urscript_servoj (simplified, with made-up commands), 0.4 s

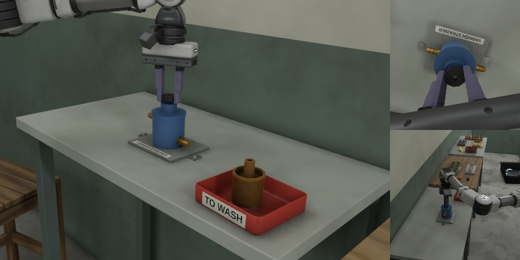R joints -67 94 82 94 85 98 101, 743 182 979, -1 0 -100, -78 62 0, 29. Torso joints 642. Camera 435 -712 1241, 36 87 -34, 93 -37 4
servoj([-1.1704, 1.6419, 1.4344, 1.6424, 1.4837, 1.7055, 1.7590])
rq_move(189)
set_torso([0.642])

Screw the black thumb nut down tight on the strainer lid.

servoj([-1.1699, 1.6416, 1.4343, 1.6436, 1.4834, 1.7057, 1.7727])
rq_move(149)
